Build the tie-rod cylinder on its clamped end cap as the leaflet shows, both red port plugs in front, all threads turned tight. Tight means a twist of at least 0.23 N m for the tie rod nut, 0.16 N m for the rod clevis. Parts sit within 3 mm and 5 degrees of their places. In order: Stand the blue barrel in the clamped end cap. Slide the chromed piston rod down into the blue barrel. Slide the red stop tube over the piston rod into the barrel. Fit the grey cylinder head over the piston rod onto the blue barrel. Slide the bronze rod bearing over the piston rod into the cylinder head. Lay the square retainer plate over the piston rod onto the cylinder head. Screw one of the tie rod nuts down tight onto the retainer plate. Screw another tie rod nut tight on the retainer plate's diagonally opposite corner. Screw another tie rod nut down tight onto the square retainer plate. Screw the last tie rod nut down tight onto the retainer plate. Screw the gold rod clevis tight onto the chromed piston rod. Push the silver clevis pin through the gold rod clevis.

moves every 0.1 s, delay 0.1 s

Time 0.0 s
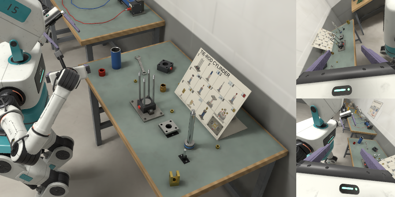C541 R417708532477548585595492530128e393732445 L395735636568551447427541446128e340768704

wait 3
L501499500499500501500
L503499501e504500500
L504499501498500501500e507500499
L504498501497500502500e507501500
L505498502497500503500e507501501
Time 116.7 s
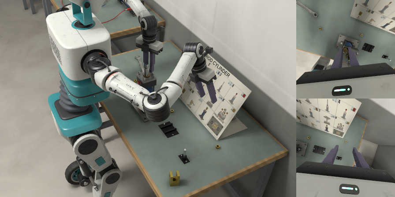C541 R564745534534594503559481422060e505699468 L499761606500600500588500452023e459678668

L500500500500488500500
hold
hold
hold
L500500500500504500500
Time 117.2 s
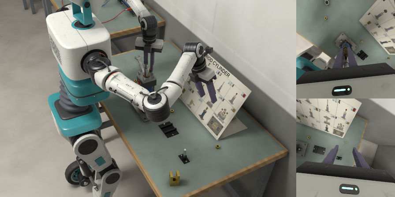C541 R564745534534594503559481422060e505699468 L499761606500600501598500480016e459676668

L500500500500524500500
L500500500500546500500
L500500500500556500500
L500500500500557500500
L500500500500557500500
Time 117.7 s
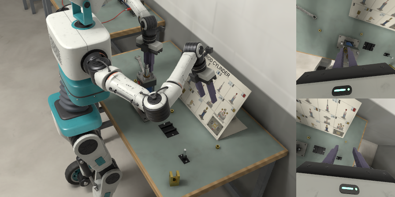C541 R564745534534594503559481422060e505699468 L499761606500600500571500430016e460680669

L500500500500558500500
L501500500500558500500
L501500499500557500500e501505501
L501499499501557500500
L500499499501558500500
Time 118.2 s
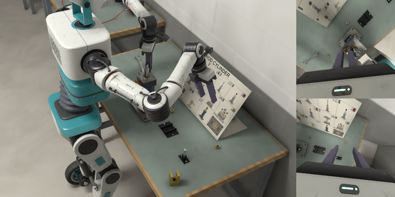C541 R564745534534594503559481422060e505698468 L499761606500600500471500404016e460685671

L500499499500558500500
L500499499500558500500
L500499499500558500500
L500499499500557500500
L500499499500557500500
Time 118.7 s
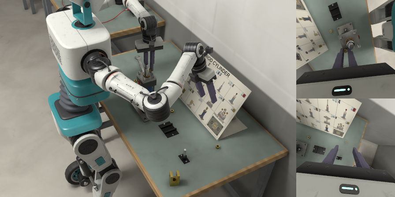C541 R564745534534594503559481422060e505698468 L499761607500600500402500483016e461689671

L500499499500558500500
L500499499501558500500
L500499499501557500500
L500499499500557500500e500501500
L500499499500558500500
